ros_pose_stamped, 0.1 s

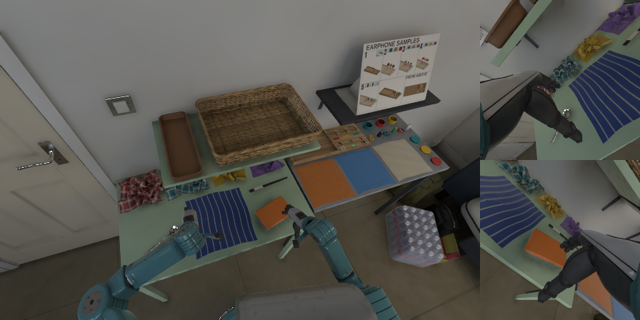R 407 -259 141, 0 0 -100, 100 0 0, 96, tips 15 -12 123, 21 106 124, 4 106 125. L 490 125 206, 0 0 -100, -100 0 0, 96, tips 15 12 123, 21 -106 124, 4 -106 125. Base. Camera 156 110 1095, 53 -23 -81, -32 -95 6
right_pose: {position: {x: 0.4074, y: -0.2593, z: 0.1407}, orientation: {x: -0.707, y: -0.707, z: 0.000, w: 0.000}}
right_gripper: {position: 0.0960}
right_thumb: {thumb_x: 0.0150, thumb_y: -0.0120, thumb_z: 0.1231}
right_index: {index_x: 0.0212, index_y: 0.1056, index_z: 0.1243}
right_middle: {middle_x: 0.0040, middle_y: 0.1062, middle_z: 0.1253}
left_pose: {position: {x: 0.4898, y: 0.1249, z: 0.2059}, orientation: {x: 0.708, y: -0.707, z: 0.000, w: 0.000}}
left_gripper: {position: 0.0960}
left_thumb: {thumb_x: 0.0152, thumb_y: 0.0120, thumb_z: 0.1231}
left_index: {index_x: 0.0212, index_y: -0.1056, index_z: 0.1243}
left_middle: {middle_x: 0.0041, middle_y: -0.1062, middle_z: 0.1253}
base: {forward: 0.0000, left: 0.0000, turn_left: 0.000}

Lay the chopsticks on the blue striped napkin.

right_pose: {position: {x: 0.4247, y: -0.2583, z: 0.1366}, orientation: {x: -0.705, y: -0.709, z: 0.000, w: 0.000}}
right_gripper: {position: 0.0922}
right_thumb: {thumb_x: 0.0150, thumb_y: -0.0013, thumb_z: 0.1256}
right_index: {index_x: 0.0212, index_y: 0.0979, index_z: 0.1263}
right_middle: {middle_x: 0.0040, middle_y: 0.1011, middle_z: 0.1258}
left_pose: {position: {x: 0.4929, y: 0.1323, z: 0.1979}, orientation: {x: 0.716, y: -0.698, z: 0.000, w: 0.000}}
left_gripper: {position: 0.0922}
left_thumb: {thumb_x: 0.0152, thumb_y: 0.0014, thumb_z: 0.1256}
left_index: {index_x: 0.0212, index_y: -0.0979, index_z: 0.1263}
left_middle: {middle_x: 0.0041, middle_y: -0.1010, middle_z: 0.1258}
base: {forward: 0.0000, left: 0.0001, turn_left: 0.000}
